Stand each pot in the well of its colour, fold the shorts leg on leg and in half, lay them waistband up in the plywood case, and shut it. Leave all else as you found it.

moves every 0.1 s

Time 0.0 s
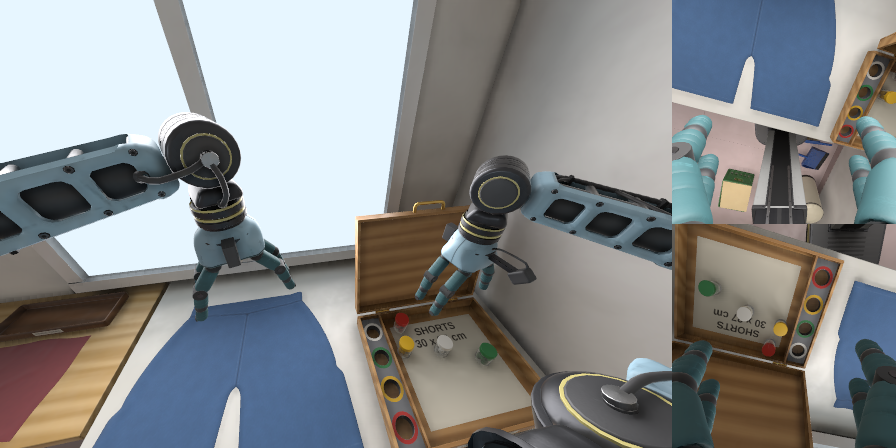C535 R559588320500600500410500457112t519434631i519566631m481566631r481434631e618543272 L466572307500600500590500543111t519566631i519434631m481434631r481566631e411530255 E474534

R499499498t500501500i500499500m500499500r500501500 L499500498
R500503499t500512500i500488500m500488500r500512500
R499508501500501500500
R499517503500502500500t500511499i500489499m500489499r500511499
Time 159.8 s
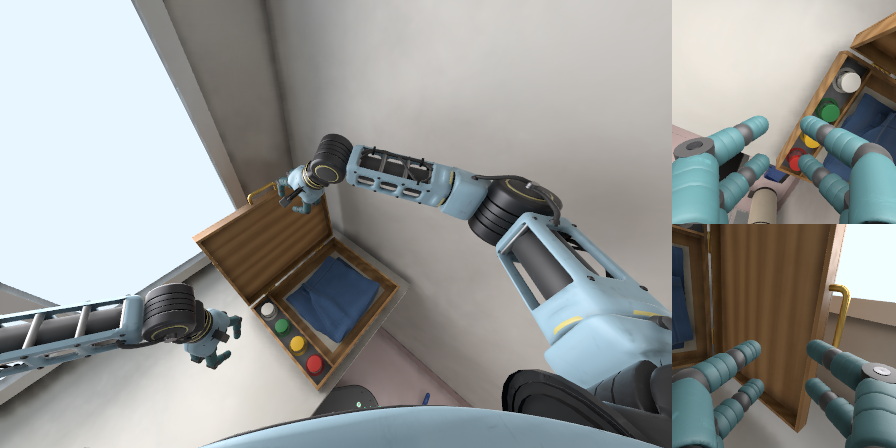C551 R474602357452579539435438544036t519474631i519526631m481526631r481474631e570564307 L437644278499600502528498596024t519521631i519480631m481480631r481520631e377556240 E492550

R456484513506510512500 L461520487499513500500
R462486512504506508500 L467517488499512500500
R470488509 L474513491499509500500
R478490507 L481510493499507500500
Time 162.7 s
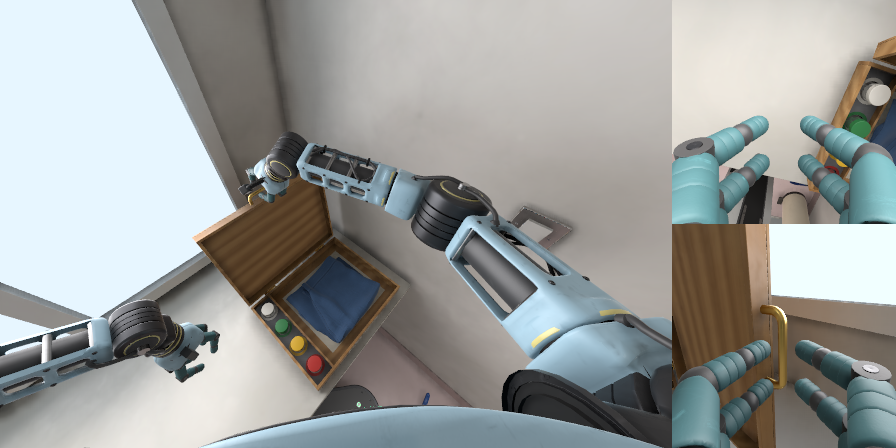C551 R451603368450574545445432550020t519481631i519517631m481518631r481482630e546565306 L421653273500600500545500589024t519521631i519480631m481480631r481520631e376557227 E492550

R492513507
R494511506
R495508504i500501500
R497506503
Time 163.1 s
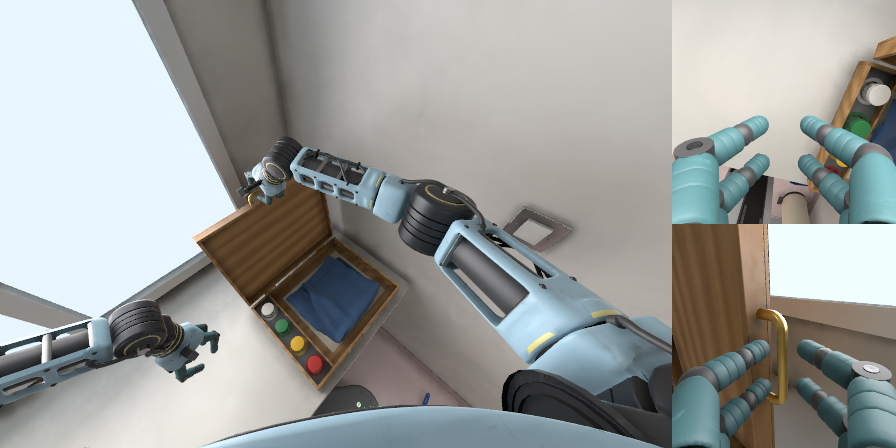C551 R449607371450574545445433550022t519481631i519518631m481519631r481481631e541565305 L421653273500600500545500589024t519521631i519480631m481480631r481520631e376557227 E492550

hold
hold
R501500499
hold
hold
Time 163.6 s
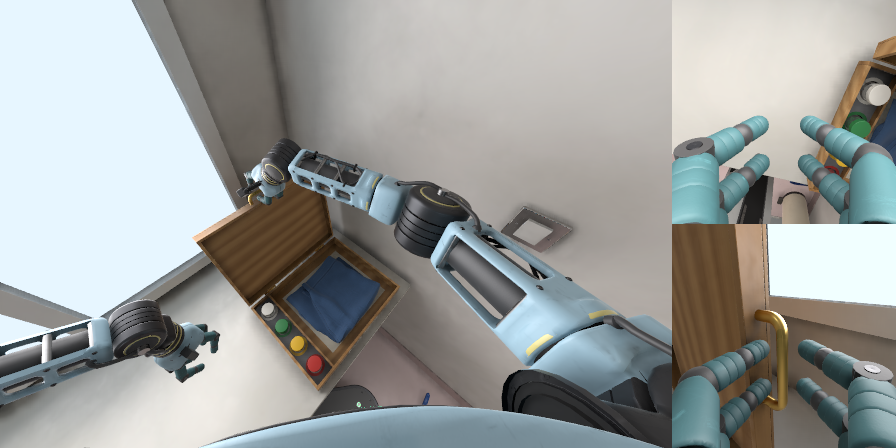C551 R448608371450574545445433550022t519481631i519519631m481519631r481481631e540566304 L421653273500600500545500589024t519521631i519480631m481480631r481520631e376557227 E492550

Rt500506500i500495500m500495500r500505500
hold
Rt500506500i500495500m500495500r500505500
Rt500506500i500495500m500495500r500505500
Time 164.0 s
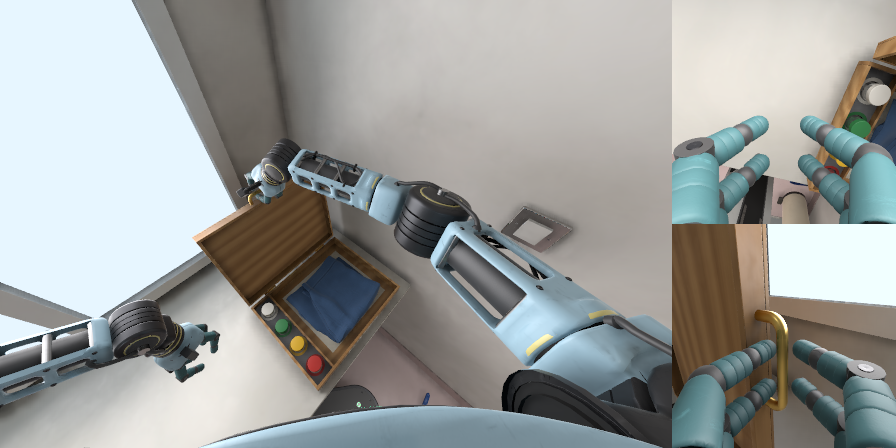C551 R448608371451574545445433550011t519487632i519514631m481514631r481486631e540566304 L421653273500600500545500589024t519521631i519480631m481480631r481520631e376557227 E492550

Rt500504500i500495500m500495500r500505500
Rt500500499i500495500m500495500r500501500
Ri500495500m500495500r500499500
Rt500502499i500499500m500499500r500501500
Rt500512496i500488494m500488494r500516493
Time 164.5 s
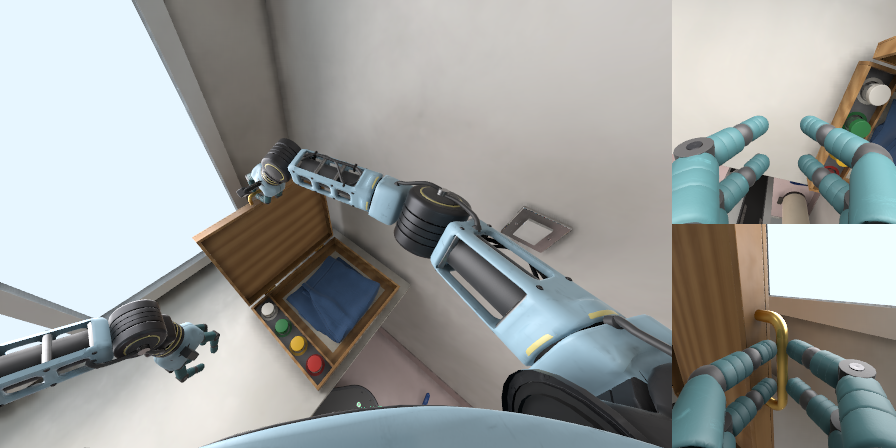C551 R448608371451574545445433550006t519487631i519510631m481509631r481486632e540566304 L421653273500600500545500589024t519521631i519480631m481480631r481520631e376557227 E492550

Rt500520491i500476486m500476486r500529485
Rt500525486i500468478m500468477r500535477
Rt500523487m500469479r500533479
Rt500514493i500478486m500478486r500522486
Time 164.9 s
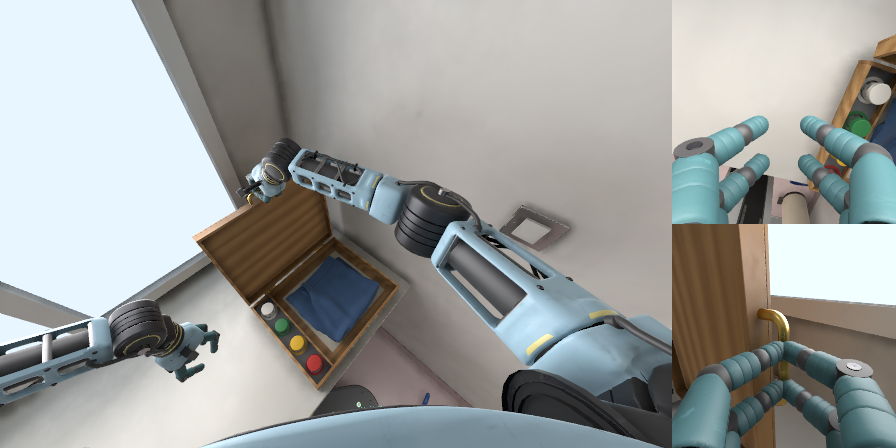C550 R448607372450574546445433550000t519495628i519504629m481503629r481495629e539566305 L421653274500600500545500589024t519521631i519480631m481480631r481520631e375557228 E492550

Rt500510495i500483490m500483490r500517490
Rt500500501i500497499m500497499r500503499
hold
Rt500502499i500495498m500495498r500505498
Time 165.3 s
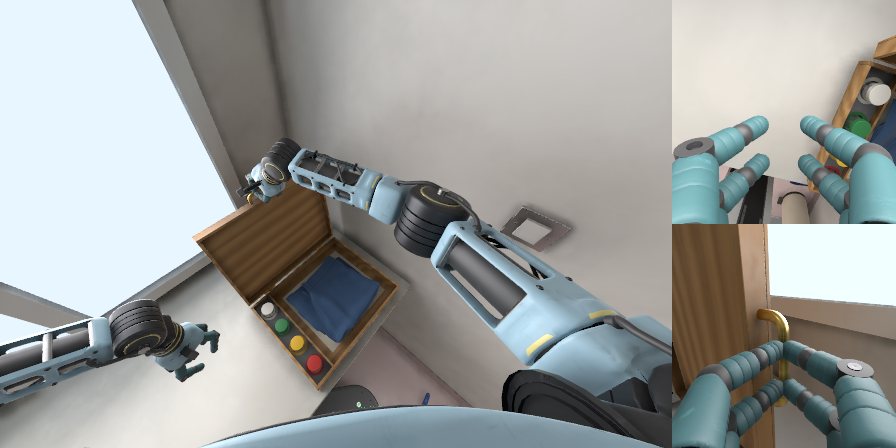C551 R448607372450574545445433550000t519494630i519505629m481505629r481493629e539566305 L421653274500600500545500589024t519521631i519480631m481480631r481520631e375557228 E492550

R501499499t500502499i500495498m500495498r500505498
Rt500502499m500495498r500505498
hold
hold
Rr500506498
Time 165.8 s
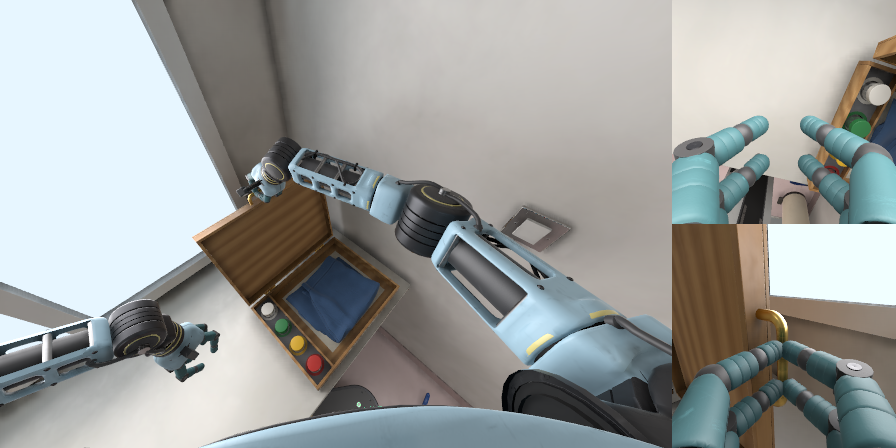C551 R448607371451574545445433550000t519492630i519505629m481505630r481492630e540565305 L421653274500600500545500589024t519521631i519480631m481480631r481520631e375557228 E492550

R500501500t500501500i500499500m500499500r500503500
Rt500499501i500503501m500503501r500499501
Rt500491501i500510501m500511501r500490501
Rt500489501i500510501r500488501
Rt500489501r500488501
Rt500497500r500496500
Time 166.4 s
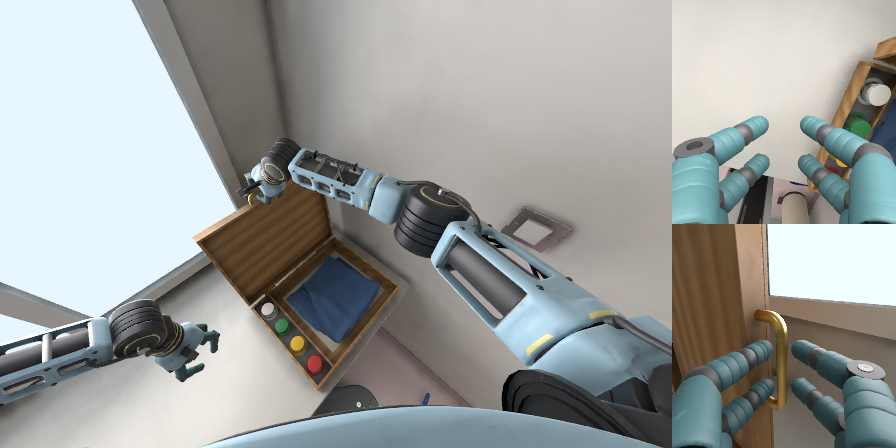C551 R448608371451574545445433550016t519482631i519515631m481515631r481482631e540566304 L421653273500600500545500589024t519521631i519480631m481480631r481520631e376557227 E492550

Rt500501500r500501500
hold
hold
hold
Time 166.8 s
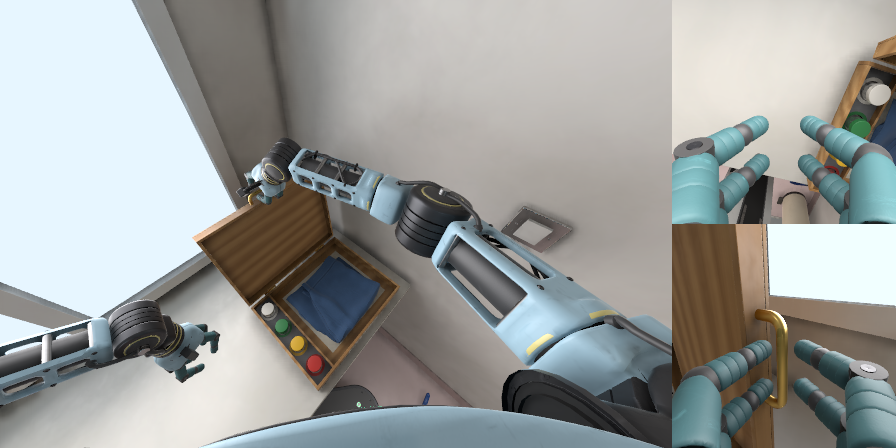C551 R448607371451574545445433550017t519483631i519516631m481516631r481483631e540566304 L421653273500600500545500589024t519521631i519480631m481480631r481520631e375557227 E492550

hold
R500501500
R500502500499500499500
R499503500
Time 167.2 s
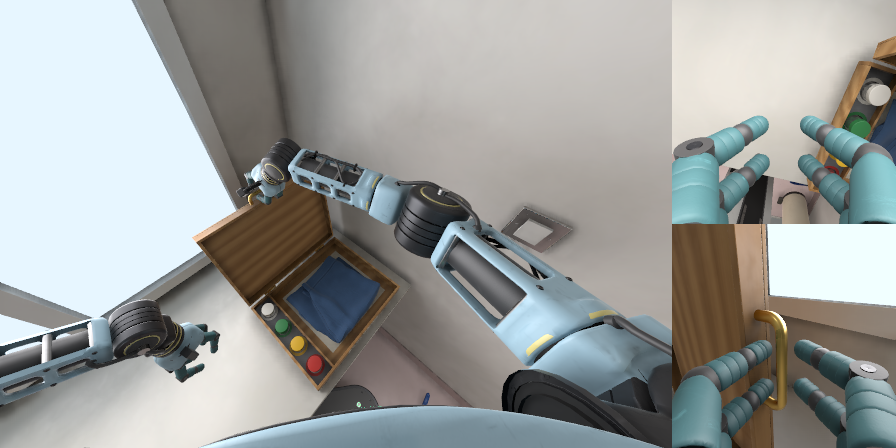C551 R448608371451574545445433550017t519483631i519516631m481516631r481483631e539566304 L421653273500600500545500589024t519521631i519480631m481480631r481520631e376557227 E492550

R499503500498500498500
R499503500498499498500
R499502500497499498500
R500502501498499498500
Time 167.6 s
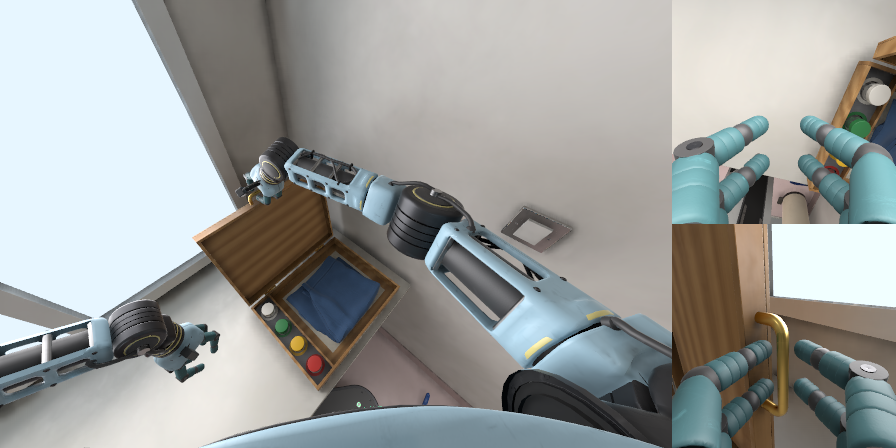C551 R447609372452576543443435551017t519483631i519516631m481516631r481483631e536565303 L421653273500600500545500589024t519521631i519480631m481480631r481520631e376557227 E492550

R500501500498500498500
hold
hold
hold
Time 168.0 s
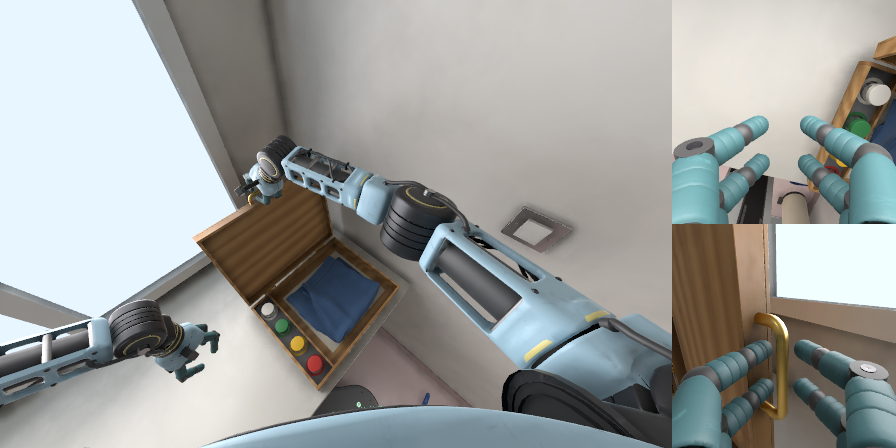C551 R447610372453578542442437552017t519483631i519516631m481516631r481483631e533564302 L421653273500600500545500589024t519521631i519480631m481480631r481520631e376557227 E492550

hold
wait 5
Rt500505500i500496500m500496500r500505500
hold
Rt500505500i500496500m500496500r500505500
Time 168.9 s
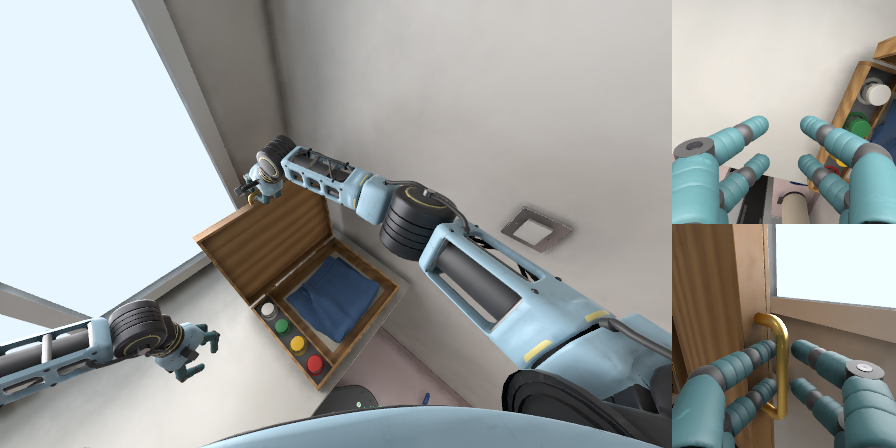C551 R447610372453578542442437552010t519487631i519513631m481513631r481487631e533564302 L421653273500600500545500589024t519521631i519480631m481480631r481520631e376557227 E492550

Rt500505500i500496500m500496500r500505500
Rt500501500i500496500m500496500r500499500
Ri500496500m500496500r500499499
Ri500496500m500496500
Ri500501500m500495500
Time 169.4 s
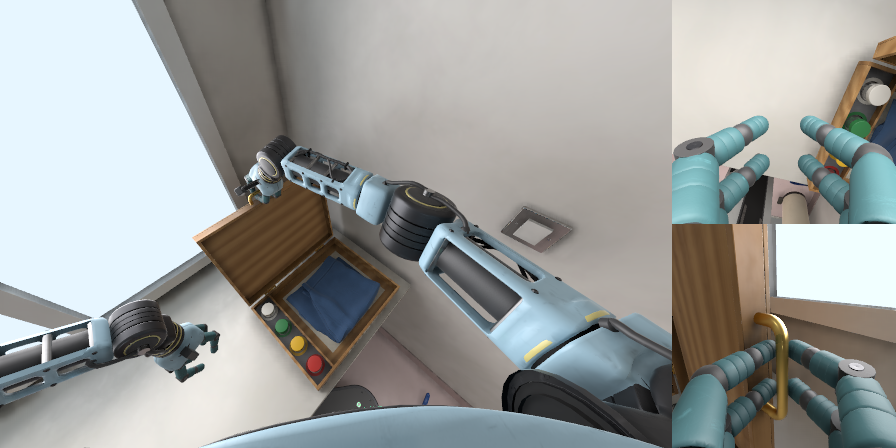C551 R447610372453578542442437552005t519488632i519509631m481508631r481486631e533564302 L421653273500600500545500589024t519521631i519480631m481480631r481520631e376557227 E492550

Rt500502499i500499499m500499499r500501499
Rt500511495i500486493m500487493r500515494
Rt500519490i500474484m500475484r500527486
Rt500523487i500468478m500469478r500533480
Ri500476483m500476483r500529481
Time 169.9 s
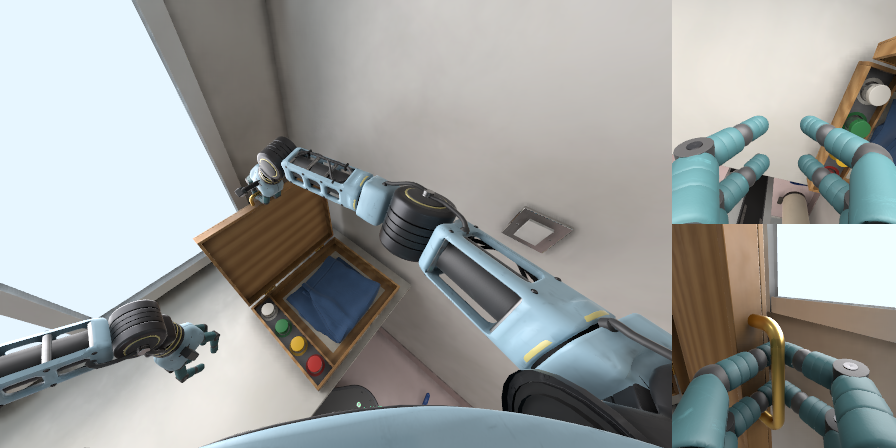C551 R447611372453578542442438553000t519493629i519500627m481499627r481492629e533564301 L421653273500600500545500589024t519521631i519480631m481480631r481520631e376557227 E492550

Ri500477483m500478483
L502499498
Rt500503499i500498500m500498500r500507498
Rt500512494i500486492m500487492r500520489
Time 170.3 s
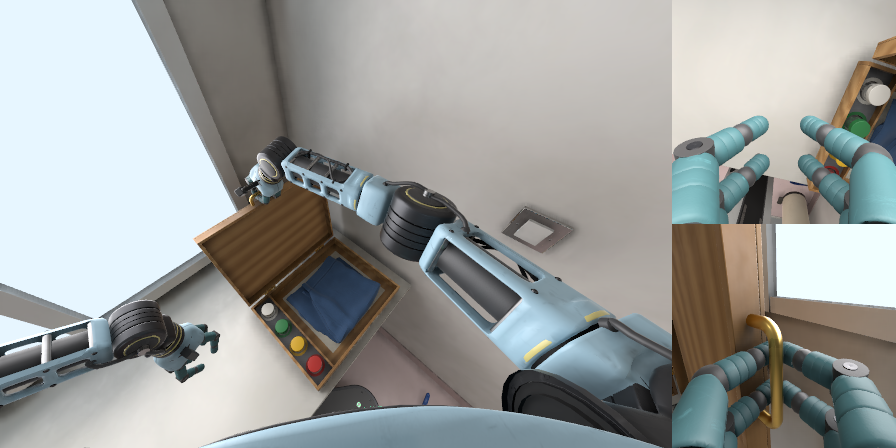C551 R447610372453578542442437552000t519490630i519501627m481500627r481490630e534564302 L421653273500600500545500589024t519521631i519480631m481480631r481520631e376557227 E492550

Rt500521488i500476483m500476483r500532479
Rm500476482
R504496496m500476482
R506495494
R510495490i500476482
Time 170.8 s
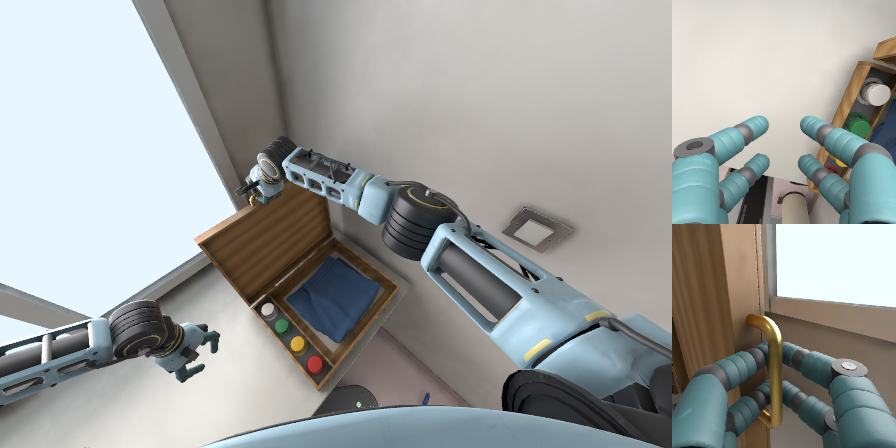C551 R447610372453578542442437552000t519490630i519500627m481499627r481490630e534564302 L421653273500600500545500589024t519521631i519480631m481480631r481520631e376557227 E492550

R514494487500500499500
R518493483
R522492480
R525493477499500499500
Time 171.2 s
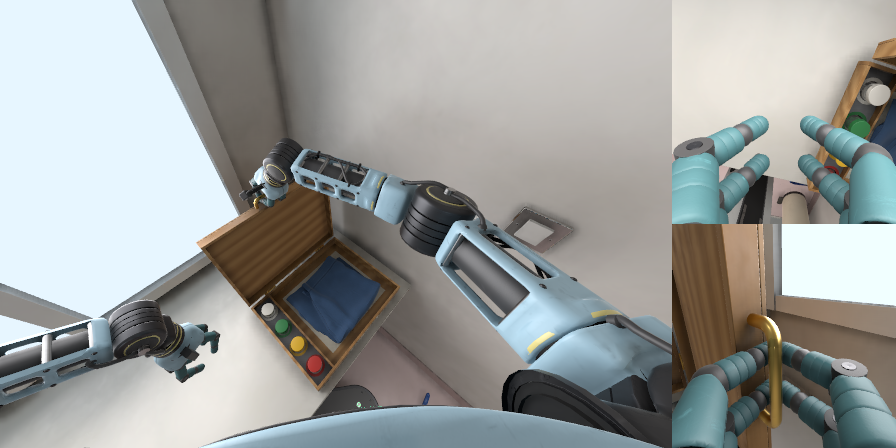C551 R452609367454578542442437552000t519490630i519500627m481499627r481489631e543566304 L422653273500600500545500589024t519521631i519480631m481480631r481520631e376557227 E492550

R527493476
R528494475498500498500
R529492474t500522487
R529492474498500498500
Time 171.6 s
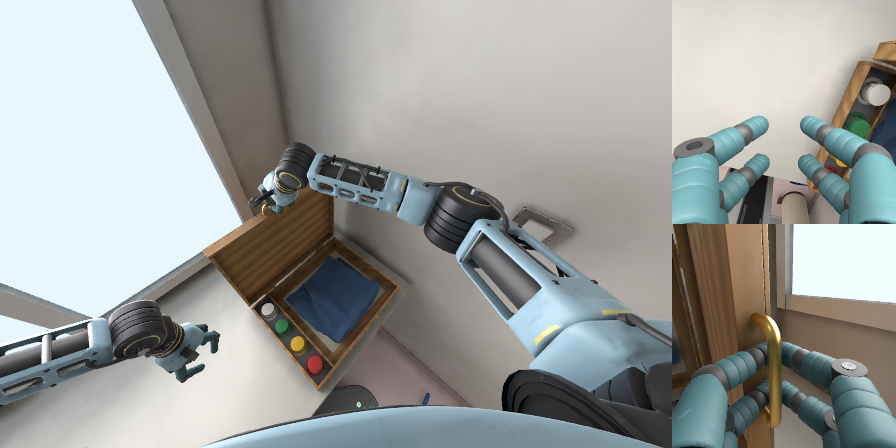C551 R460608360455579541441439553000t519490630i519499627m481499627r481489631e554567306 L421653273501600500545500589024t519521631i519480631m481480631r481520631e376557227 E492550

R528493475e530499502
R528495475498500498500r500533478e528498501
R529496475e528498500
R528497476e527501498
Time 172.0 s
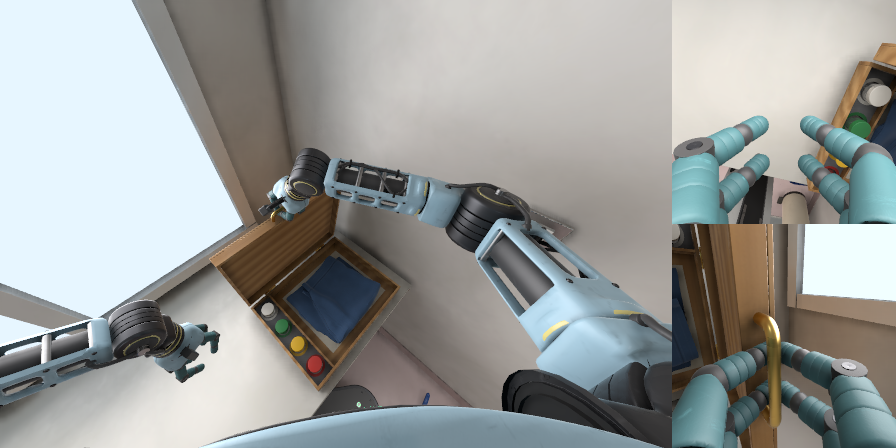C551 R467608353456580540441440554000t519490630i519499627m481499627r481489631e564568306 L422653273501600500545500589024t519521631i519480631m481480631r481520631e376557226 E492550

R525498478e523501498
R521499482499500499500e518501498
R517499486e513501498
R513498489e508500499
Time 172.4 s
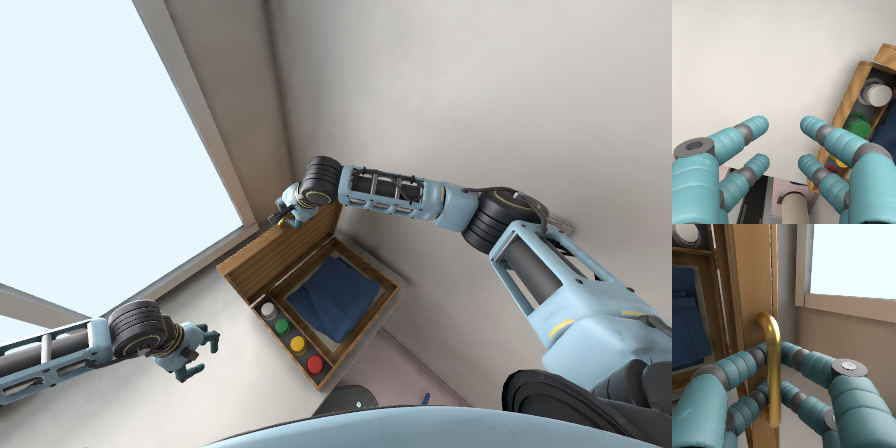C551 R473609348456581540440441554000t519490630i519499627m481499627r481489631e570569306 L421652273500600500545500589024t519521631i519480631m481480631r481520631e376557227 E492550

R509496493499500499500e503498500
Re501498500
hold
hold
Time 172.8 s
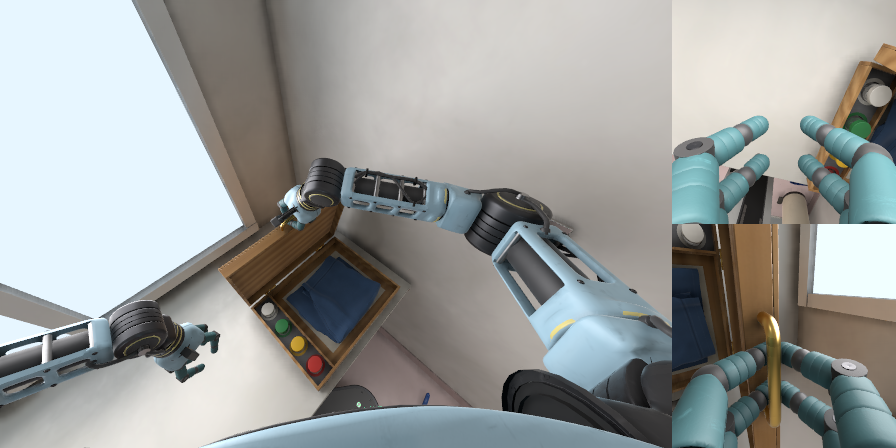C551 R474609347457581540440441554000t519490630i519499627m481499627r481489631e572569305 L421653273500600500545500589024t519521631i519480631m481480631r481520631e376557227 E492550

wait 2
R506499497
R508502495499499499500
R513504491
R517503487
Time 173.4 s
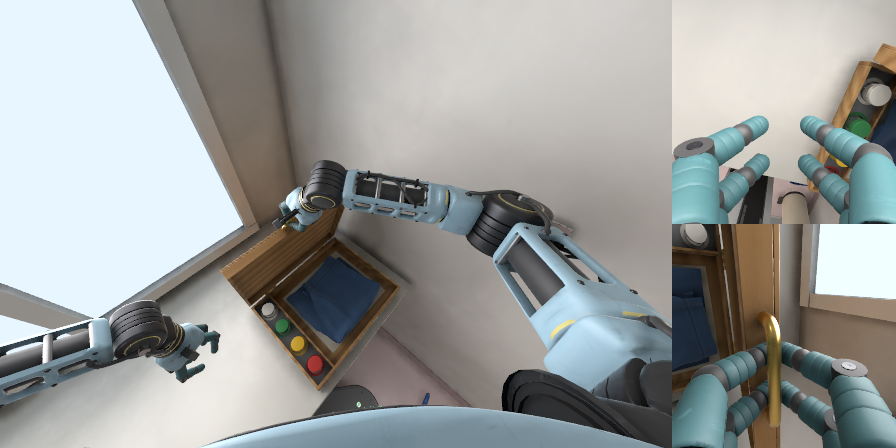C551 R475611347457581539439442554000t519490630i519499627m481499627r481489631e573570305 L422653273500600500545500589024t519521631i519480631m481480631r481520631e376557227 E492550

R522503482499500499500
R526505478
R528506477
R529507476499500499500
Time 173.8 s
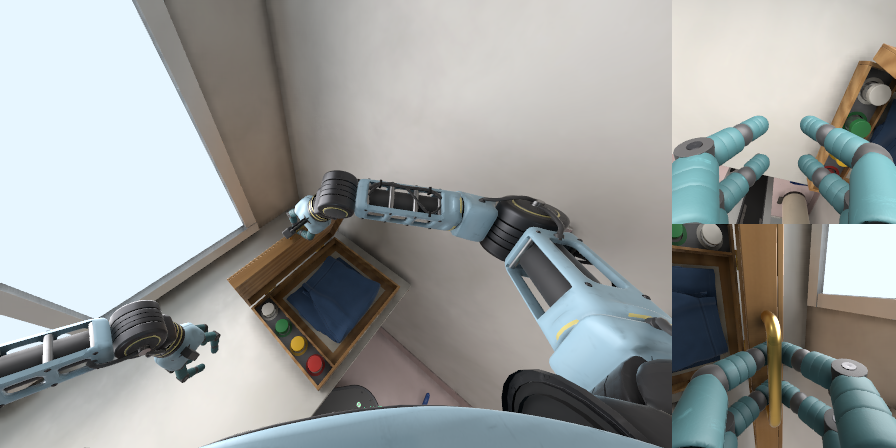C551 R480612342457582539439442554000t519490630i519499627m481499627r481489631e579571303 L421653273500600500545500589024t519521631i519480631m481480631r481520631e376557227 E492550

R529508476e525502491
R529509476e525502490
R529510475e525501489
R529511475e524503487
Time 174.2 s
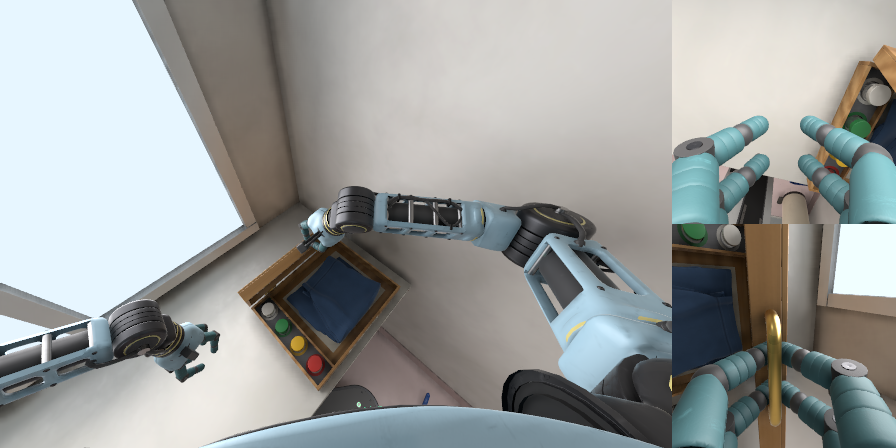C551 R488616335458582538439443555000t519490630i519499627m481499627r481489631e588572300 L422653273501600500545500589024t519521631i519480631m481480631r481520631e376557227 E492550

R529512476e524503486
R528513476e523502486
R528514476
R527515476
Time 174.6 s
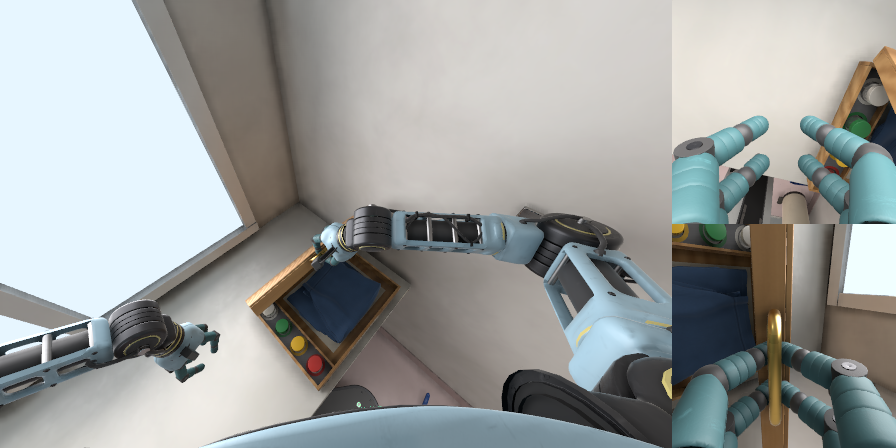C551 R496621328457582538439443555000t519490630i519499627m481499627r481489631e595573295 L421653273500600500545500589024t519521631i519480631m481480631r481520631e376557227 E492550

R527516477
R527517477
R527518477
R526519478500500500500
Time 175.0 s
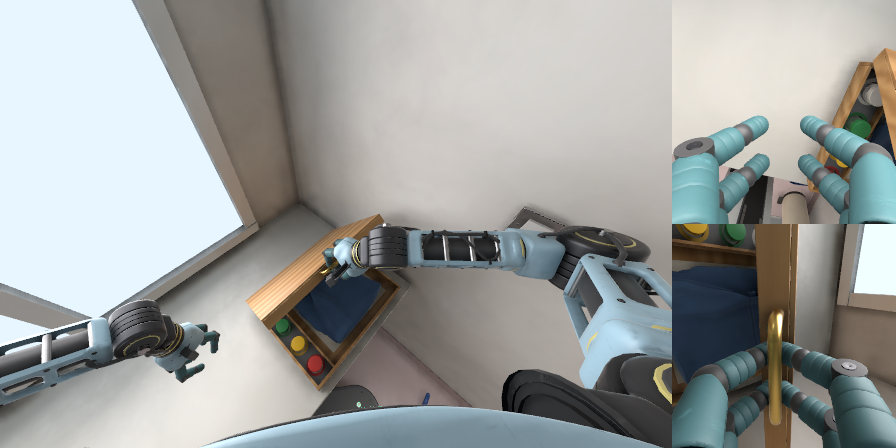C551 R502626323457582538439443555000t519490630i519500627m481499627r481490631e602575290 L421653273501600500545500589024t519521631i519480631m481480631r481520631e376557227 E492550

R525521478500500501500
R525522478
R524522479
R524523479500500501500
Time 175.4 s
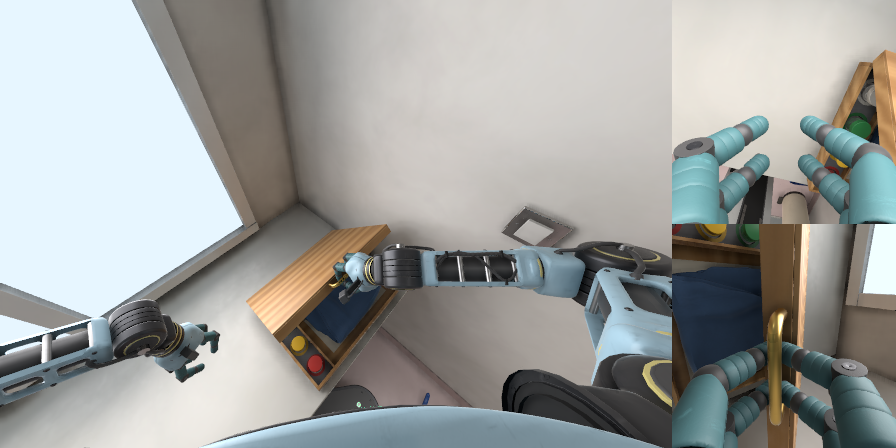C551 R509634316456581539440442554000t519490630i519500627m481499627r481490631e608576284 L421653273500600500545500589024t519521631i519480631m481480631r481520631e376557227 E492550

R524524480501500501500
R523525480
R523526481501500501500
R522526481501500501500
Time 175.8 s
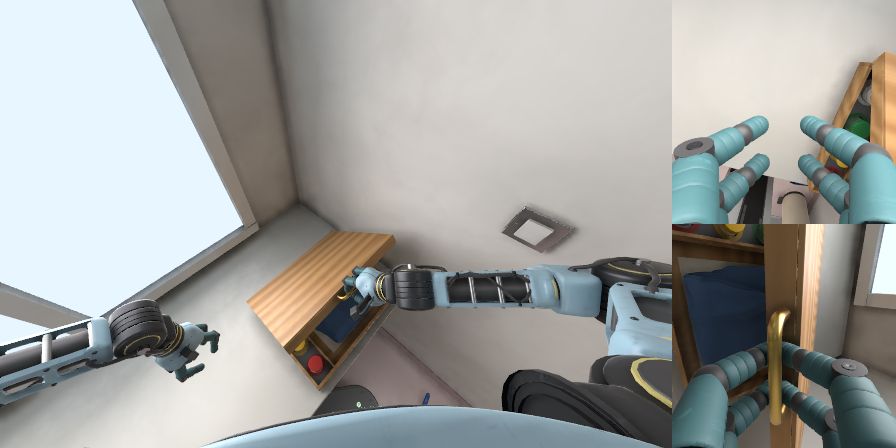C551 R514641312456580540440440554000t519490630i519500627m481499627r481490631e612577278 L421653273501600500545500589024t519521631i519480631m481480631r481520631e376557227 E492550

R522527482501500501500
R521528483501500501500
R521529483501500501500
R520530483501500501500
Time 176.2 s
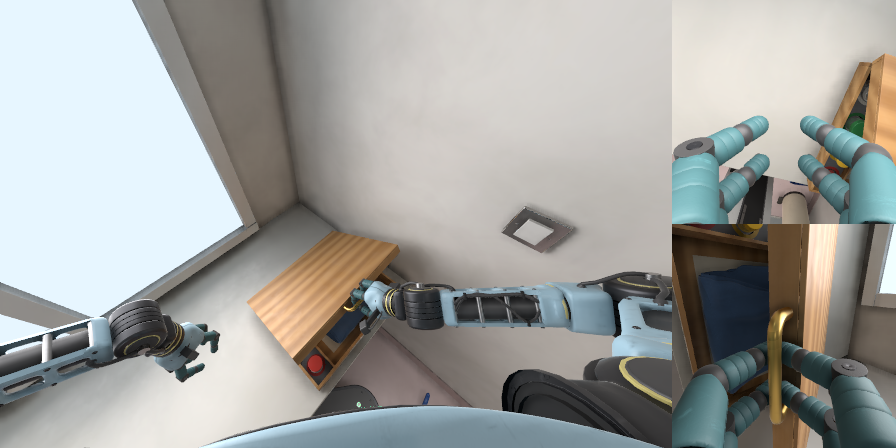C551 R519650307454579541441438553000t519490630i519500627m481499627r481490631e615579273 L421653273500600500545500589024t519521631i519480631m481480631r481520631e376557227 E492550

R519530484501500502500e504505487
R519531485501501502500e501506489
R518531485502500502500
R517532486502500502500
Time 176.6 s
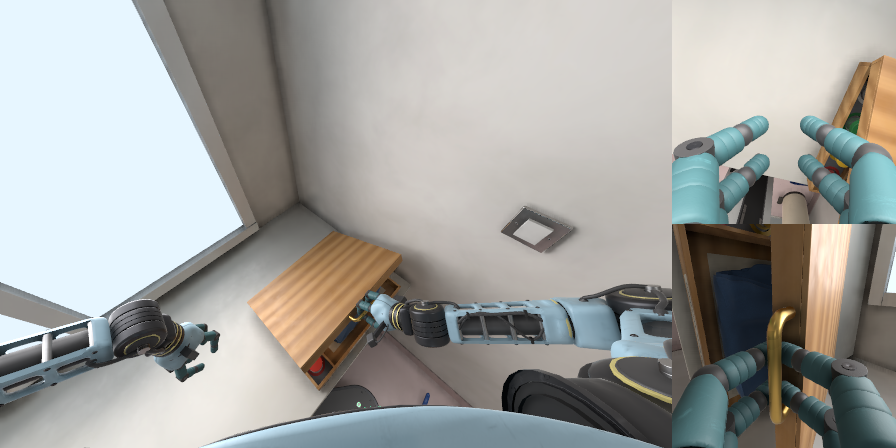C551 R523660304452577543443436552000t519490630i519500627m481499627r481490631e616581269 L421653274500600500545500589024t519521631i519480631m481480631r481520631e376557227 E492550

R517533486502500502500
R516534487502500502500
R515534488
R514534488502500502500
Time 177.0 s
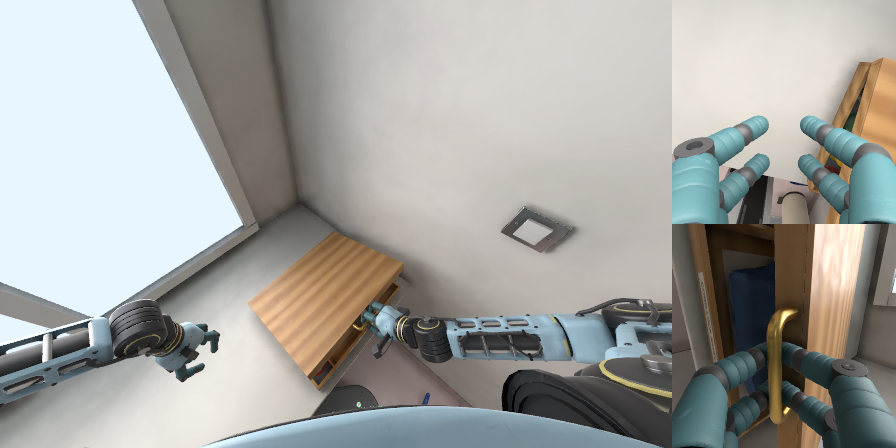C551 R526670301450574545445433550000t519490630i519500627m481499627r481490631e615585265 L421653274500600500545500589024t519521631i519480631m481480631r481520631e376557228 E492550

R513531489
R512528490501500502500
R510522492
R509517493
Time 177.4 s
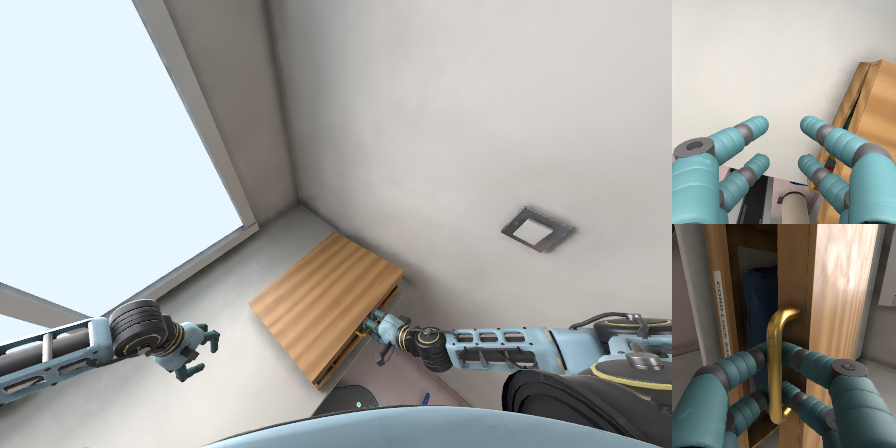C551 R528678299448572546446431548000t519490630i519500627m481499627r481490631e614589262 L421653274500600500545500589024t519521631i519480631m481480631r481520631e376557227 E492550

R507511494500500500500
hold
hold
hold
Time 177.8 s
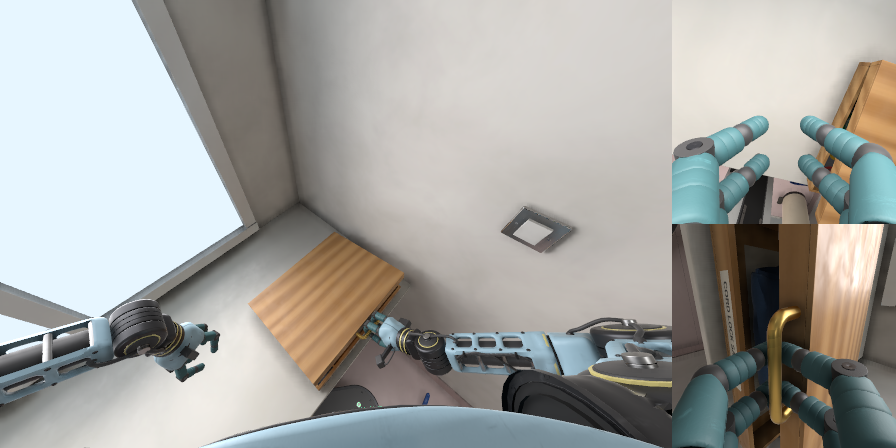C551 R529681298448572546446431548000t519490630i519500627m481499627r481490631e613590260 L421653274500600500545500589024t519521631i519480631m481480631r481520631e376557227 E492550

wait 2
R505503496
R505505496500501500500
R505507496
R504508496501501500500
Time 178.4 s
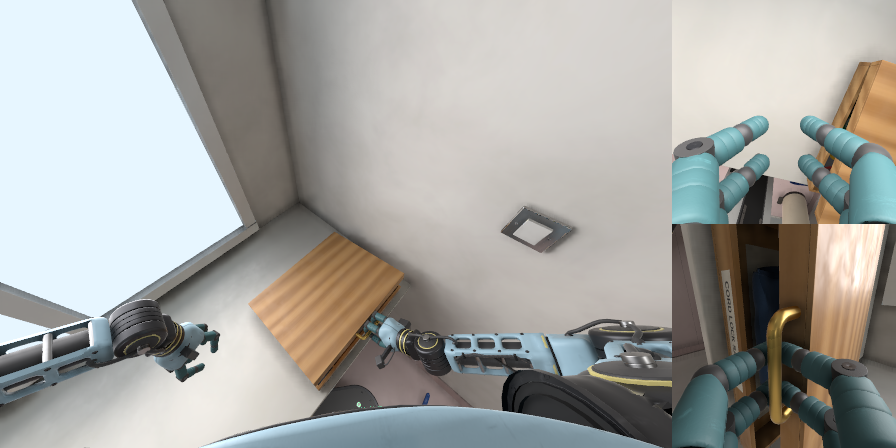C551 R529682298448572546447430548000t519490630i519500627m481499627r481490631e613591260 L421653274500600500545500589024t519521631i519480631m481480631r481520631e375557227 E492550

R504508496
R504508496
R505508495
R505509495500500500500
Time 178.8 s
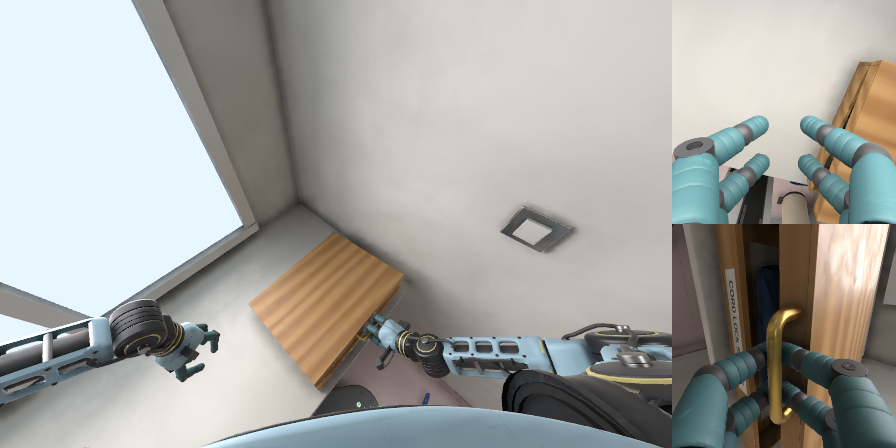C551 R529685298448571547447430548000t519490630i519499627m481499627r481490631e612593259 L421653274500600500545500589024t519521631i519480631m481480631r481520631e375557228 E492550

R505509496
R504508496500500501500e496505498
R504508496e496505498
R504508496e496506498
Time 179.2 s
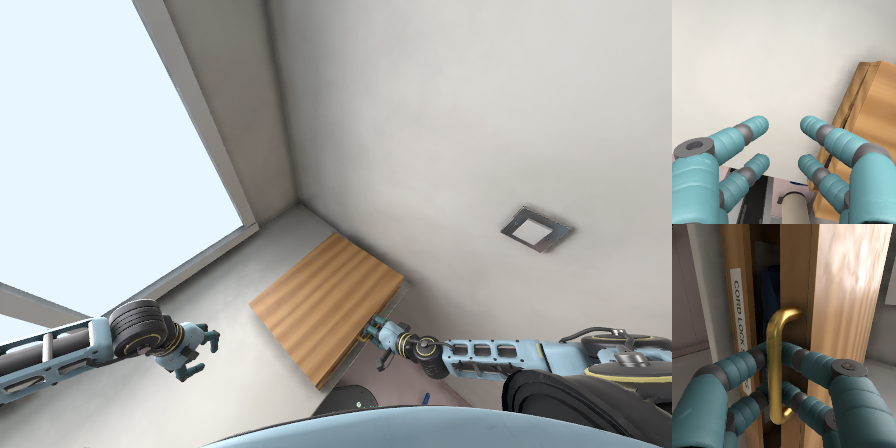C551 R529687298448571548448429547000t519490630i519499627m481499627r481490631e611594258 L421653274500600500545500589024t519521631i519480631m481480631r481520631e375557228 E492550

R505509496500500500500e496506497
R505509496e496506496
R504508496501501500500e496506496
R504508496e495506496
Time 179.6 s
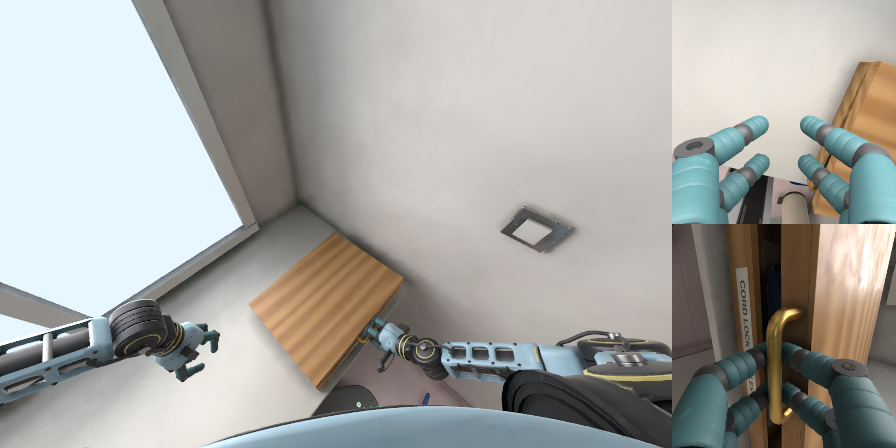C551 R530690297447570548448429547000t519490630i519499627m481499627r481490631e610596257 L421653274500600500545500589024t519521631i519480631m481480631r481520631e375557228 E492550

R504508496e496506496
R505509496500500501500e496506495
R504509495e496507495
R504509496e496506495
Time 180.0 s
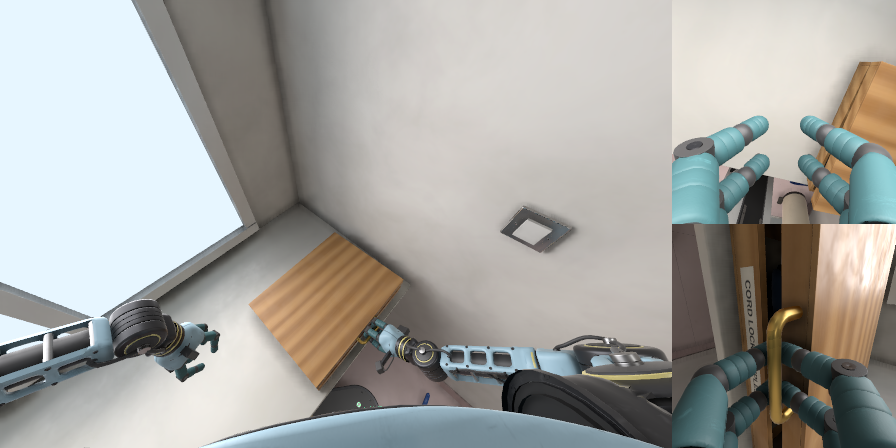C551 R530692297447569549449428547000t519490630i519499627m481499627r481490631e608598256 L421653274500600500545500589024t519521631i519480631m481480631r481520631e375557228 E492550

R504508496500500500500e496506495
R504508496e495506496
R504509496501500500500e494507496
R504509496e494507496
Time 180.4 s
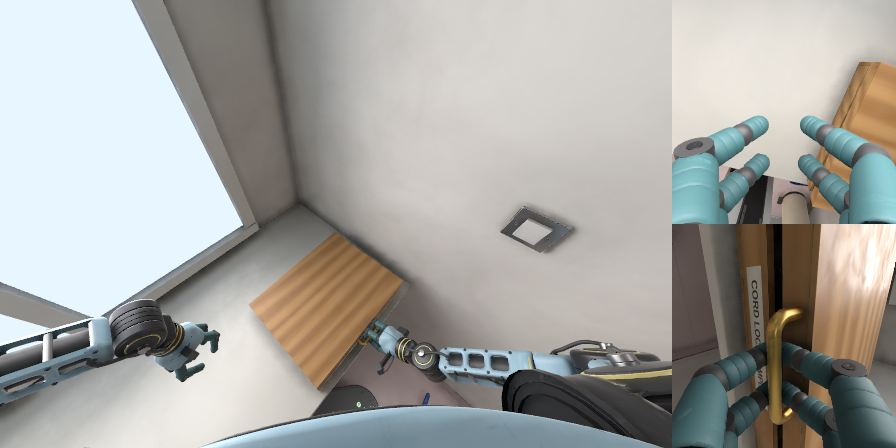C551 R530695297446569549449427546000t519490630i519499627m481499627r481490631e607599254 L421653274500600500545500589024t519521631i519480631m481480631r481520631e375557228 E492550

R504509496501500501500e494507496
R504508496e495507496
R504509496
R504508496
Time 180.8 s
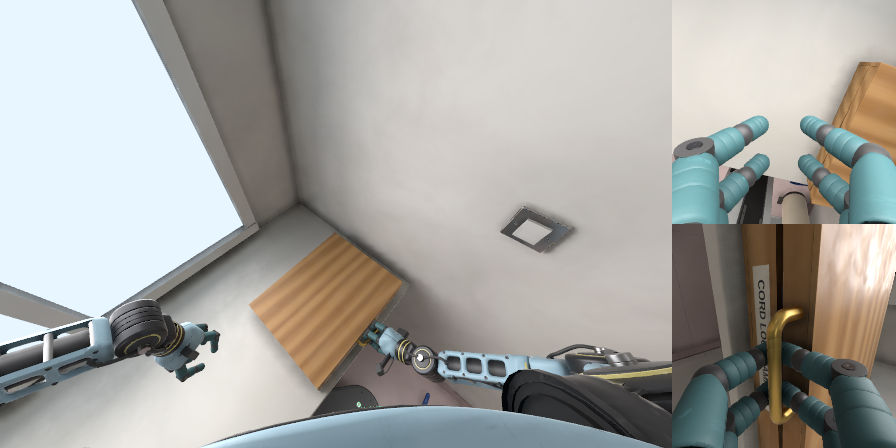C551 R530697297446568550450426545000t519490630i519499627m481499627r481490631e606601253 L421653274500600500545500589024t519521631i519480631m481480631r481520631e375557228 E492550

R504509496500500500500
R504509496
R504509496
R502495497i500476483
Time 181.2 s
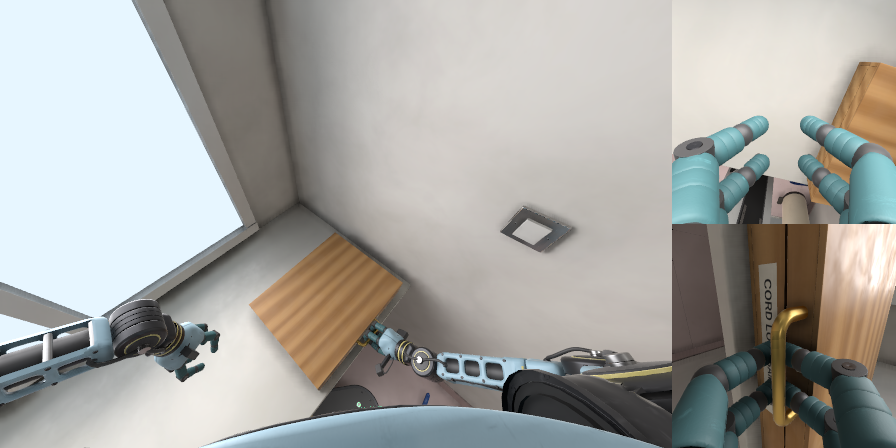C551 R530699297445567550450426545000t519491630i519500627m481499627r481490630e605602252 L421653274500600500545500589024t519521631i519480631m481480631r481520631e375557228 E492550

hold
hold
R503497497
hold
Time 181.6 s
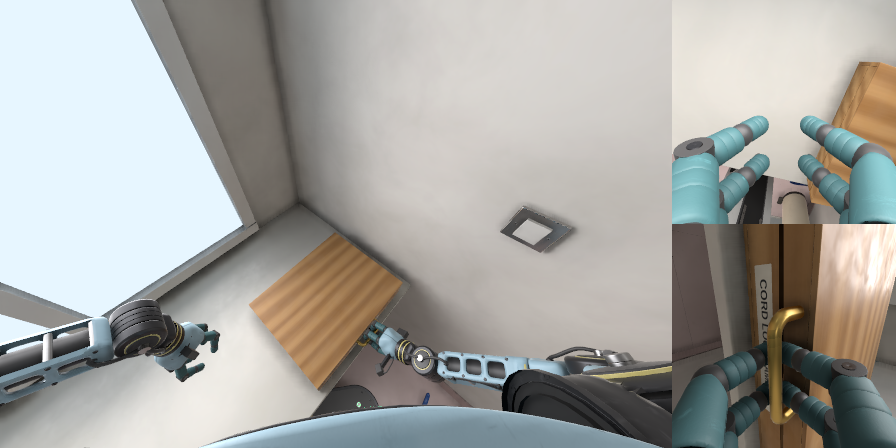C551 R530697297445567550450426545000t519491630i519500627m481499627r481490630e605601252 L421653274500600500545500589024t519521631i519480631m481480631r481520631e375557228 E492550

hold
R503500496
R503501496
R503502496
R503503496
hold
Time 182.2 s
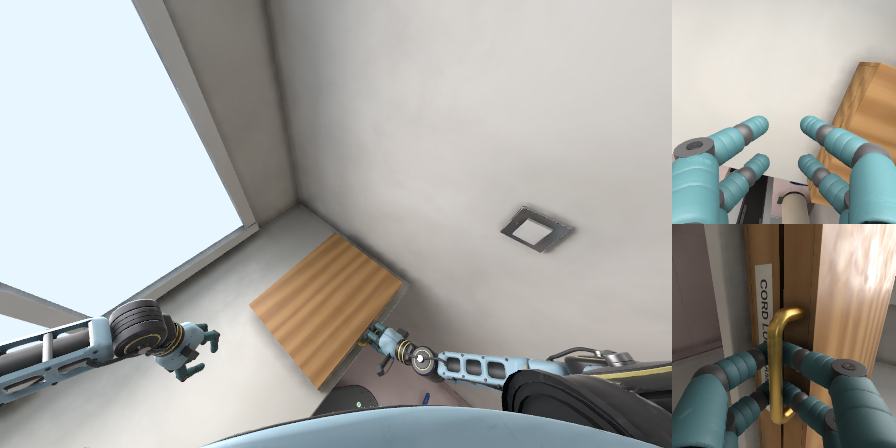C551 R530698297445567550450426545000t519491630i519500627m481499627r481490630e605602252 L421653274500600500545500589024t519521631i519480631m481480631r481520631e375557228 E492550

R503503496
hold
R503503497
R503503497
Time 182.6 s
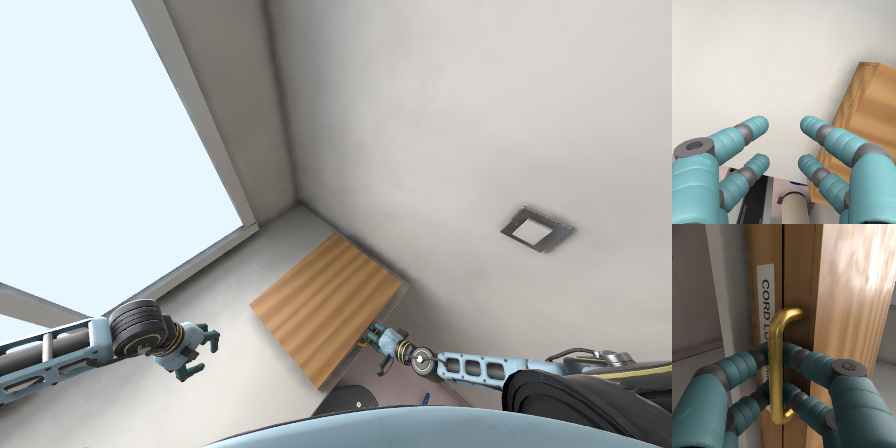C551 R530698297445567550450426545000t519491630i519500627m481499627r481490630e605602252 L421653274500600500545500589024t519521631i519480631m481480631r481520631e375557228 E492550

hold
R503504497
hold
R502507497
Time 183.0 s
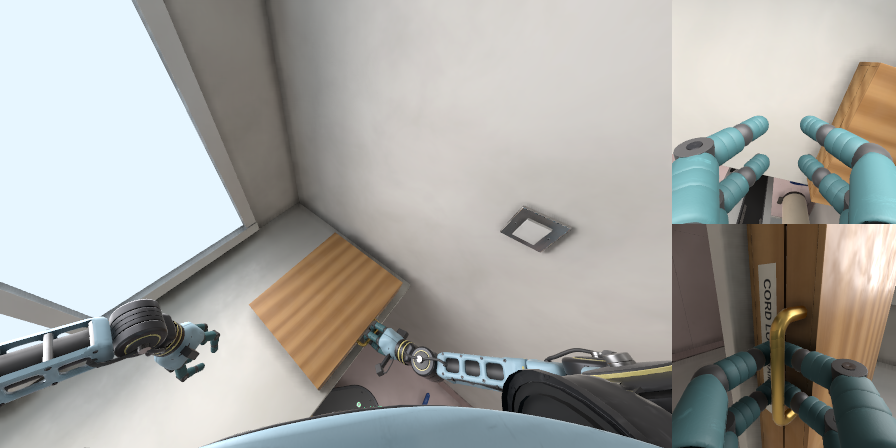C551 R530699297445567550450426545000t519491630i519500627m481499627r481490630e605602252 L421653274500600500545500589024t519521631i519480631m481480631r481520631e375557228 E492550

hold
hold
hold
hold
R501500499500500500500
